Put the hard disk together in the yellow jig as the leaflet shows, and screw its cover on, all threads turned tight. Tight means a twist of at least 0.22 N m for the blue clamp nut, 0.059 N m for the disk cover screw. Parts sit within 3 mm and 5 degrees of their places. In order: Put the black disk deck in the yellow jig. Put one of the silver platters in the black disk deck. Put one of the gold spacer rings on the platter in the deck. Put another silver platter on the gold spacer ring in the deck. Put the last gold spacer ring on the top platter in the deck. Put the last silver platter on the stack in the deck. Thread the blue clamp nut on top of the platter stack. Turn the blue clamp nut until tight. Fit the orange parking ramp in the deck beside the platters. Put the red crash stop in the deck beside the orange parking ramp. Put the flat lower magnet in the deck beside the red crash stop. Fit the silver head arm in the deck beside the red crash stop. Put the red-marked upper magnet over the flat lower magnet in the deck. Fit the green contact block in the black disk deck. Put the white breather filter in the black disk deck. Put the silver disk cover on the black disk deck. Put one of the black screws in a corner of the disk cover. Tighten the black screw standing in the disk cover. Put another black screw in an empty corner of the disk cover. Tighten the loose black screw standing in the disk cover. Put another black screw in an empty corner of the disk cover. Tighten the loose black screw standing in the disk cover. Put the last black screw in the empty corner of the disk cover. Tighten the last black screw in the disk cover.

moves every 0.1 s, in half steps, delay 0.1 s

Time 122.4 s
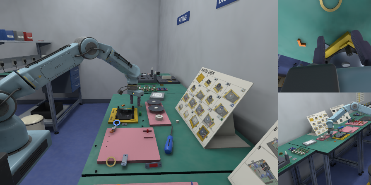C517 R492590499500600499579499438047e440500449

hold
hold
R509482510
R520466524
R530476535
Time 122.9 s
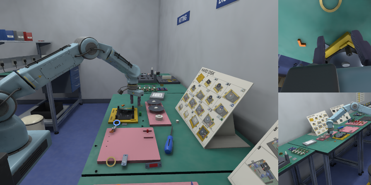C517 R492588499500600499578499438047e440501449

R533500539
R530522535
R522530525
R510522511
